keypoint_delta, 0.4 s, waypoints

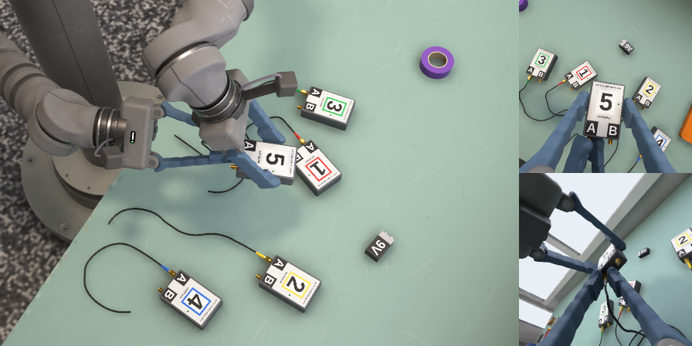R -39 913 485, 99 8 -11, -14 68 -72, 7. L 19 906 462, 42 91 -5, -12 0 -99, 53. Camera 1081, 0 90 44, 100 -1 0

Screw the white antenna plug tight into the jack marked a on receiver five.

R500500500501493507498506494 L500500500502500510499500491
